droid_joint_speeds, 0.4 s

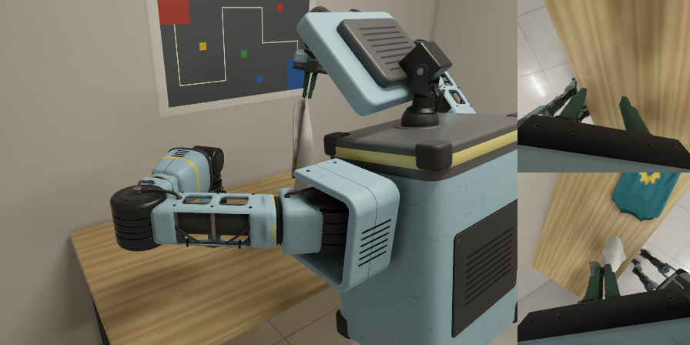R joints 139 20 -92 77 -66 102 106, 464 -93 562, 20 1 -98, -72 -68 -15, 6. L joints 101 58 -92 113 90 -89 -64, 414 285 239, -1 0 -100, 88 -48 0, 60. Torso joints 509. Base. Camera -389 675 779, 76 -52 -39, -57 -82 -2

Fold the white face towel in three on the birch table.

[0.00, 0.00, 0.00, 0.00, 0.00, 0.00, 0.00, 0.94, 0.00, 0.00, 0.00, 0.00, 0.00, 0.00, 0.00, 0.46, 0.000, -0.011, 0.133, 0.000]
